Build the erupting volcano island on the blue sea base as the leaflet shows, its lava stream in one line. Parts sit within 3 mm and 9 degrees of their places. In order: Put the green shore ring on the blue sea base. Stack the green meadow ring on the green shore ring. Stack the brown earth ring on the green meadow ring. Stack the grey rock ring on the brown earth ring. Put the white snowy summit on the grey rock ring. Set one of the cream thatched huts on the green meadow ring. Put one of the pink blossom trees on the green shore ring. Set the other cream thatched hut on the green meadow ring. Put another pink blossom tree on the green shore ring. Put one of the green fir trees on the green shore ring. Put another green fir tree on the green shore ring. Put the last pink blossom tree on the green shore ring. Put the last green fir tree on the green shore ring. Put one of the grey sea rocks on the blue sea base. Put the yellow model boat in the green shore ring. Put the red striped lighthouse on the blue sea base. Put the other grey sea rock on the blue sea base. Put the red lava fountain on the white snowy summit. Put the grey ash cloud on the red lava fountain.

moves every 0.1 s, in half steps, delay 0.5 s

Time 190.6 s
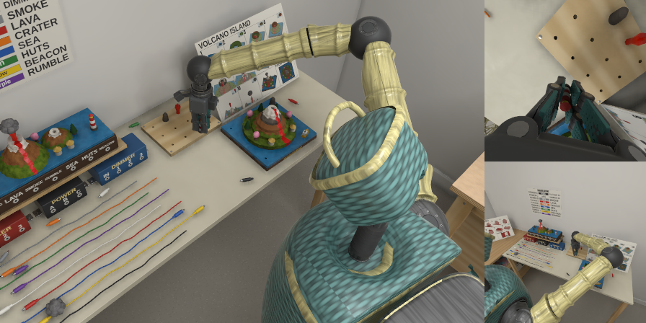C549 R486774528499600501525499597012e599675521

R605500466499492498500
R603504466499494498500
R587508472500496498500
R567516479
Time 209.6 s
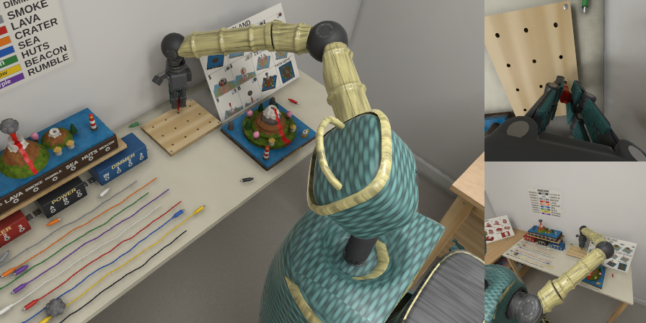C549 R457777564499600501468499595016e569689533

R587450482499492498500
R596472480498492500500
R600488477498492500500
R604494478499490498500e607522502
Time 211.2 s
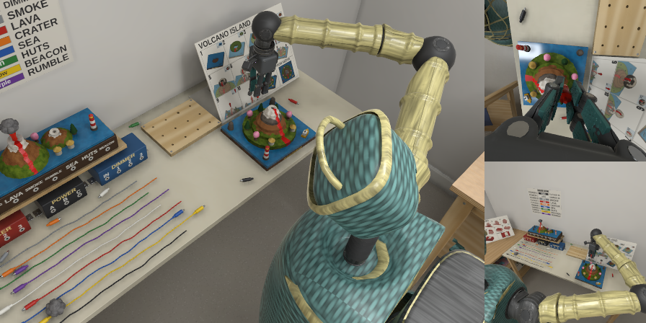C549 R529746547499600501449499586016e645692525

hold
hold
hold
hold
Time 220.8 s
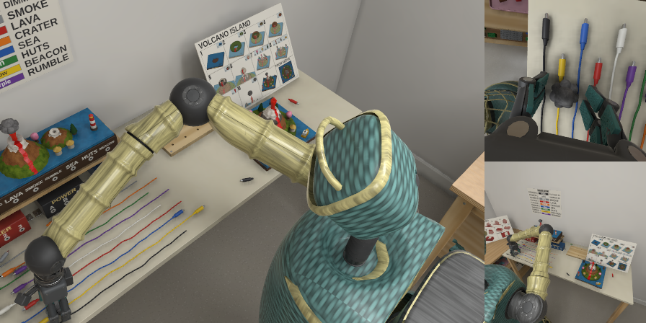C549 R394791379486599492446500584068e480687462

R503488505500502500493
R508478510500502500504
R524474529500500500500e522470526
R542476547
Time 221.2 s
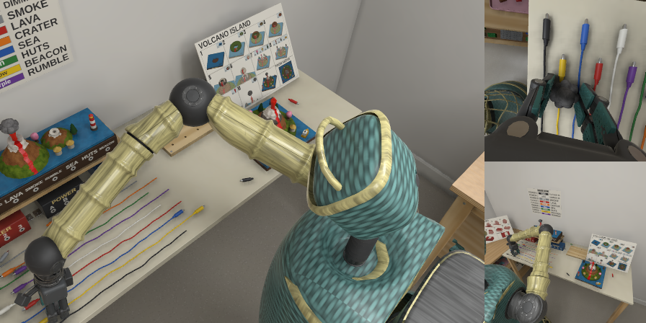C549 R394791379486599492446500584047e480687462

R556474565
R564474576
R567474580
R567476580
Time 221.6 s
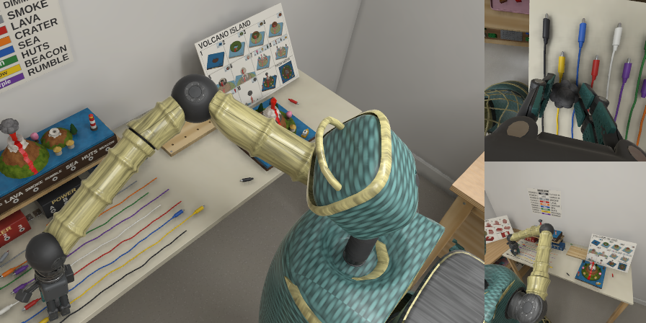C549 R396788380486599492447500585047e481685463

R567476580
R569476581
R569476581
R568476583
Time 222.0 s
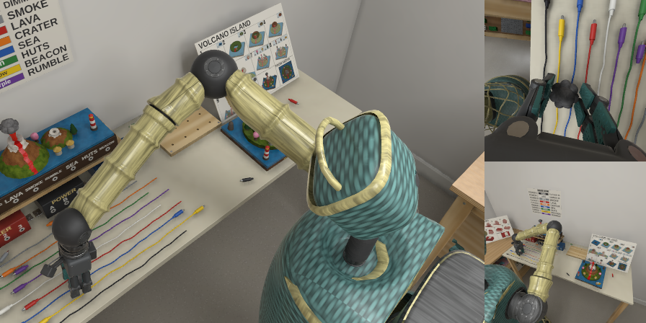C549 R409783395485599492447499584047e491677476

R568476583
R567476580
R567476580
R567478580
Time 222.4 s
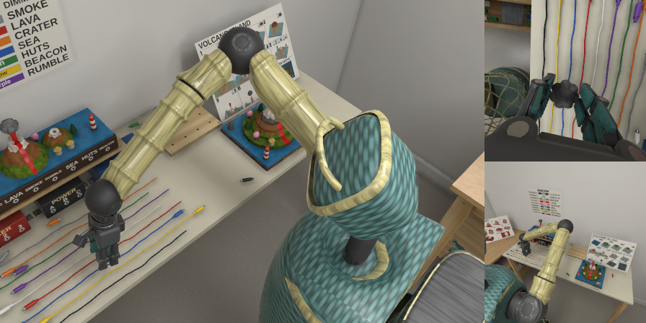C549 R424777412485599492446499584047e507671492

R567476580
R567476580
R567476580
R567476580
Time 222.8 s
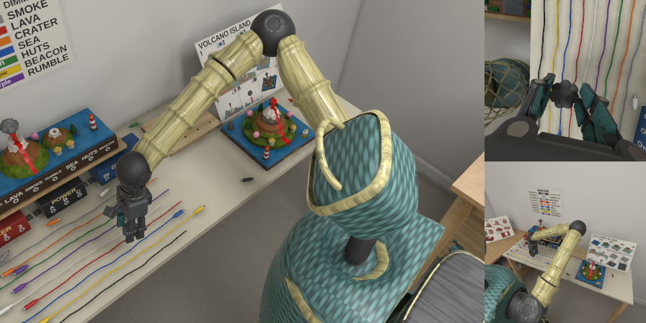C549 R441772432485599491446499584047e532666509

R569478581
R567476580
R566476582
R567476580
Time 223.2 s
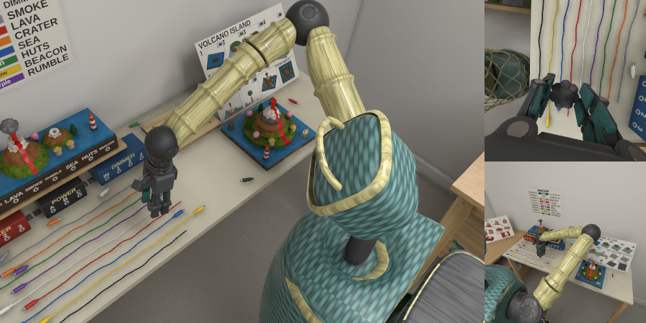C549 R454767447485599491446499584047e549665517

R567476580
R567476580
R567478580
R567476580
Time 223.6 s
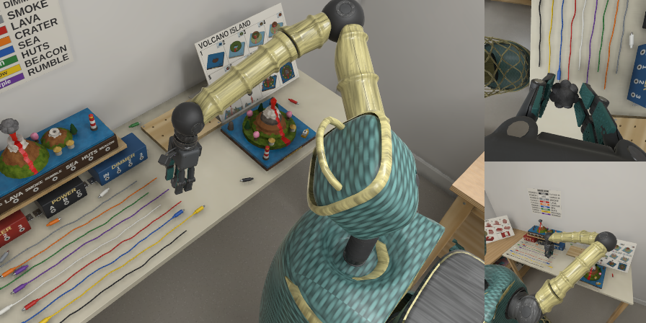C549 R469762465485599491446499584047e573666525

R566476582
R566476582
R566476582502498499500
R567478580e588548493
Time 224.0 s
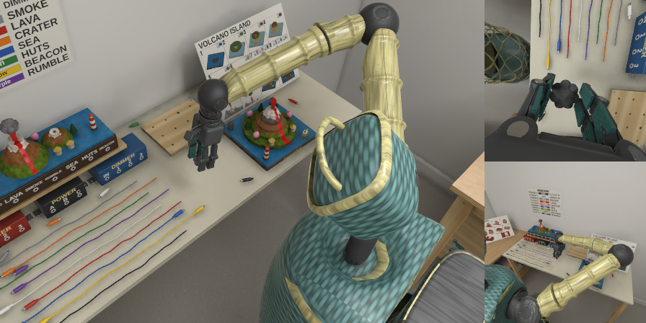C549 R485757482485599491446499584047e599671529

R567476580e584554492
R568476583e575550488
R568476583
R567476580
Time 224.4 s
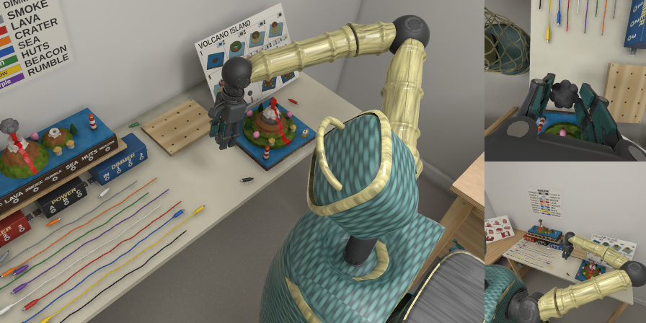C549 R502751501485599492446499584047e627681528

R567476580
R566476582
R565480580
R560484575
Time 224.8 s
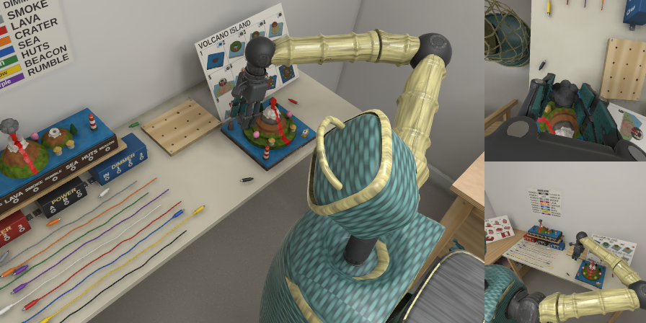C549 R515746517485599492446499584047e641690526

R546494557
R530504536
R514518518
R503524505
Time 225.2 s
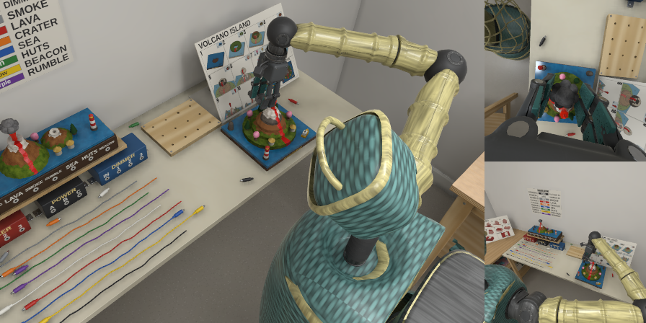C549 R530741534485599492446499584047e655700522

R500516500
hold
hold
hold
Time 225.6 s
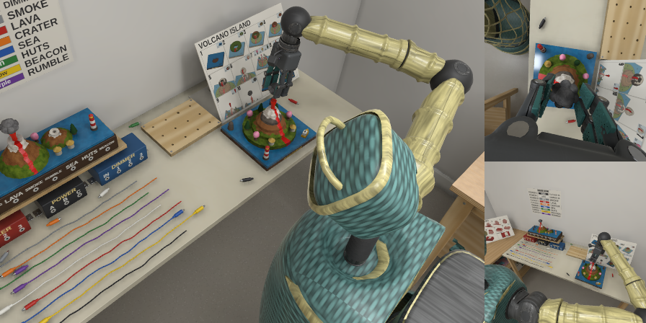C549 R539741545486599492446499584047e662706520

R496500499
hold
R499502498
R499506498
R498508500500500502500
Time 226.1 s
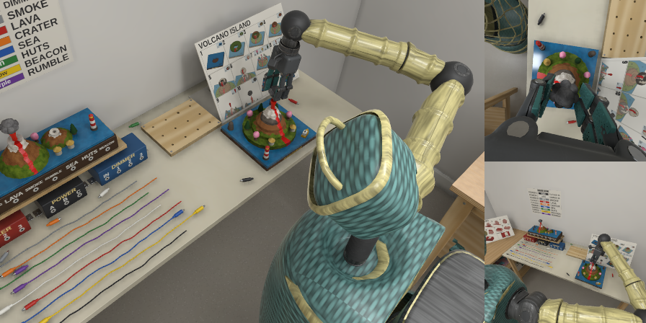C549 R540744545486599492446499584047e662708519

R498508500
R499508498
R499508498
R500508498
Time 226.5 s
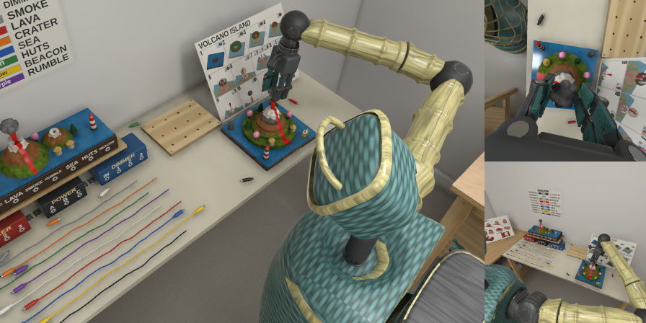C549 R539745545486599492446499584047e662708519

R502506500
R500504500
hold
hold
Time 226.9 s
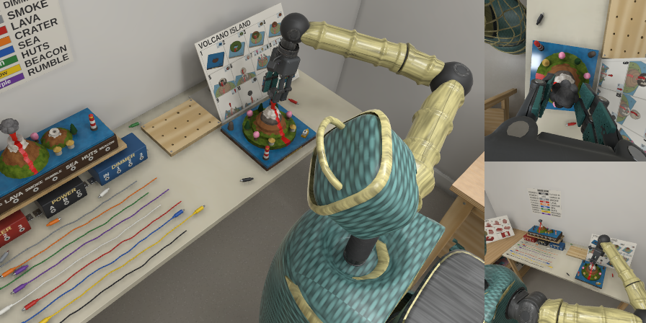C549 R539747545485599492446499584047e662708519

R500498498
hold
R500504498
R499508498
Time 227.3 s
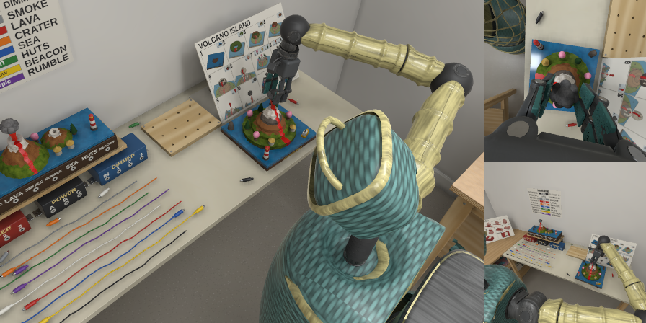C549 R539748545485599492446499584047e663709519

R499508498
R500504498500500500515
hold
hold
R498498500
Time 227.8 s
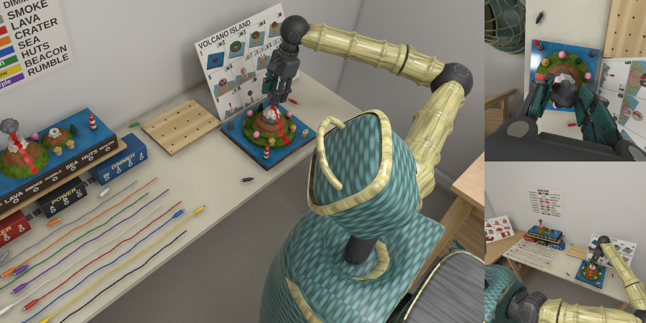C549 R539749545485599492446499584047e663709519

R498496500
R499480498
R500462498500500500540
R499440496500500500540
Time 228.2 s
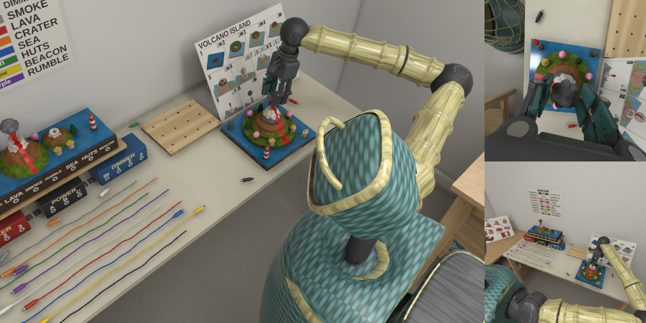C549 R539750545485599492446499584062e663709519

R500428490500500498539
R504436466
R509452438
R514472417
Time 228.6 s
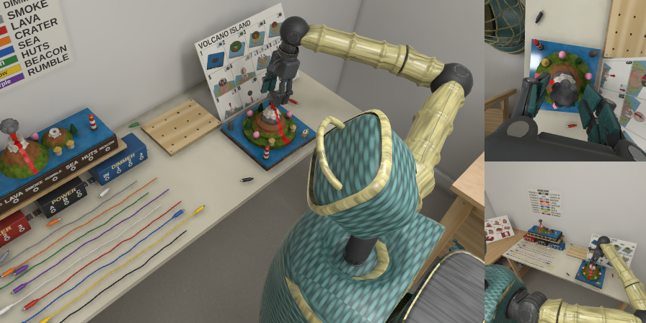C549 R539748545485599492446499584062e663709519

R516488409
R516498409
R515500415
R510500434
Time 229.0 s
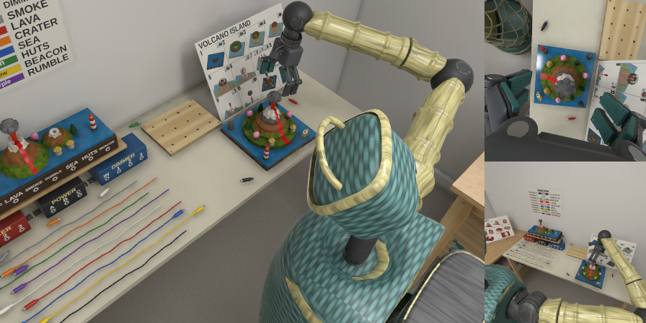C549 R540735542486599492446499584112e662705519

R509500457
R505500479
hold
hold
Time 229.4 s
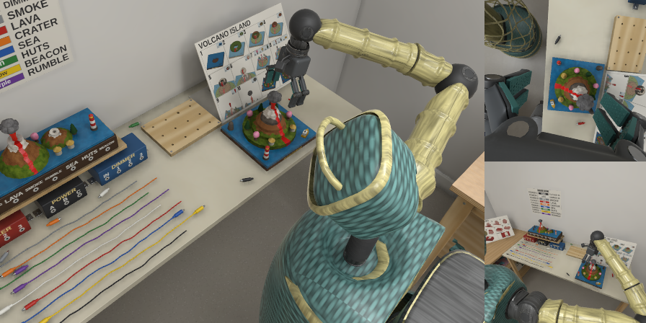C549 R543731521486599493446498584112e666709517

hold
R499500498
hold
hold
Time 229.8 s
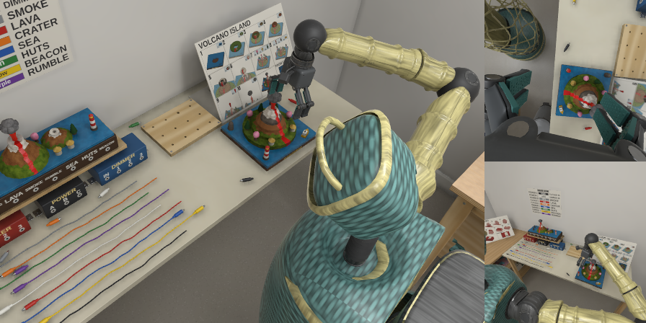C549 R545731513486599493446498584112e667711516

R498498500
hold
hold
R499500498
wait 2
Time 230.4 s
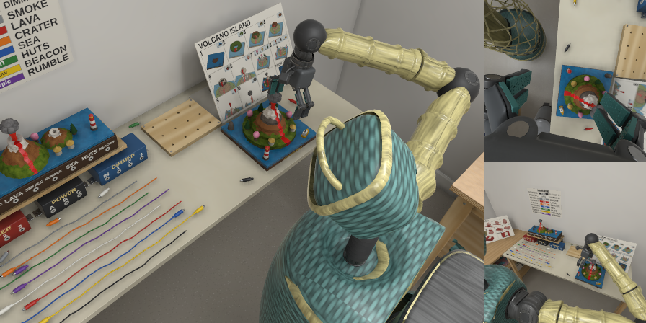C549 R545731513486599492446499584112e667711516

R500500500
hold
hold
R500498498
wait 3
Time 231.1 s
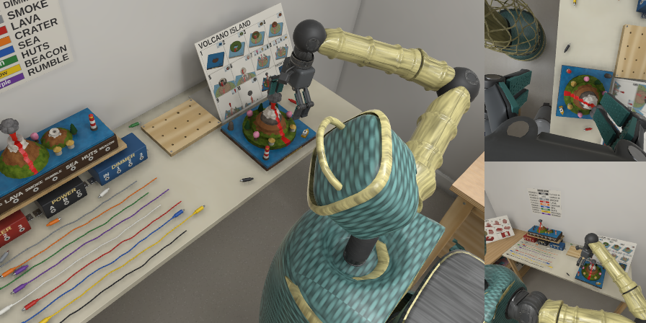C549 R545731513486599492446499584112e667710516

hold
hold
hold
hold
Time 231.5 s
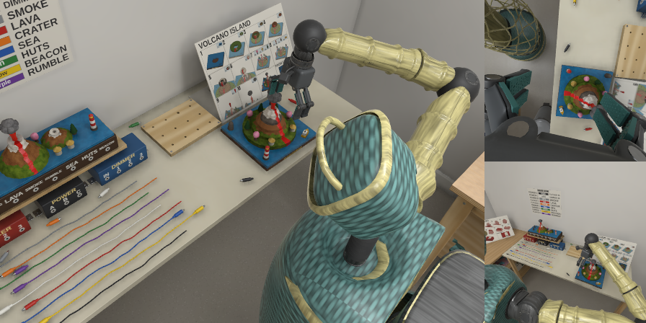C549 R545731513486599492446499584112e667710516

done
